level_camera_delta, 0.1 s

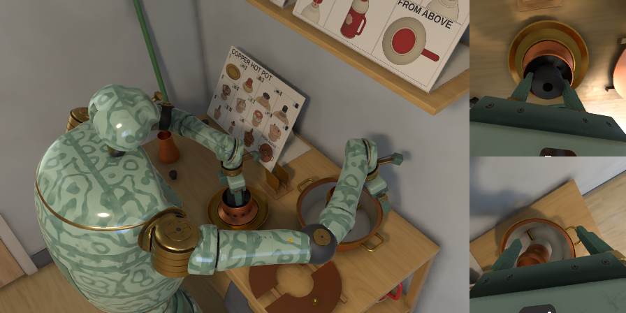R 325 1113 905, 32 94 11, 33 0 -95, 110. L -84 1216 1015, 1 100 1, 27 1 -96, 55. Base. Camera 1309, -5 72 70, 100 7 0

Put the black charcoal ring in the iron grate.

R500500500 L500501500500500500515 B500500500
